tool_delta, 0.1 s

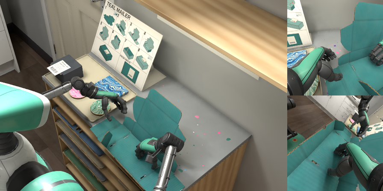R 19 1247 890, -3 100 -4, -71 0 70, 59, tips 16 10 124, 21 84 125, 4 84 124, -12 86 122, -27 88 109. L -109 1208 1110, 37 77 -53, -81 -1 -58, 62, tips 15 -8 124, 21 -85 125, 4 -85 125, -12 -86 122, -28 -88 109. Base. Camera 2083, 0 70 71, 100 -1 0

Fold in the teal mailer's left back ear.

R500497511499501500502t499499500i500500500m499501501r500500500l500500501 L501494499500500500501t500500500i500500500m500500500r500500500l500500500 B500500500
